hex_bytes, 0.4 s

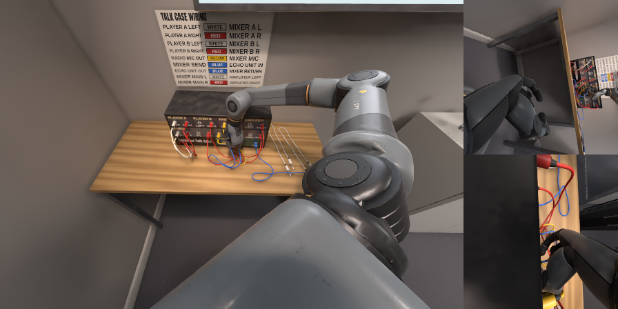R -18 543 511, -54 76 37, 49 63 -60, 14, tips 17 25 109, 26 68 109, 6 44 74, -13 40 67. L -137 705 -131, 66 -20 73, 58 -49 -65, 12, tips 17 -26 108, 26 -66 109, 6 -44 75, -13 -40 67. Base. Head -35 52. Camera 1443, 0 79 61, 100 0 0

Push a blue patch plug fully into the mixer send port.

68E88743A70A9F496CD457F980F7E98017F47FE800800800800800800800800800800800800DF0800800800800800800800800800800800800800800800800800
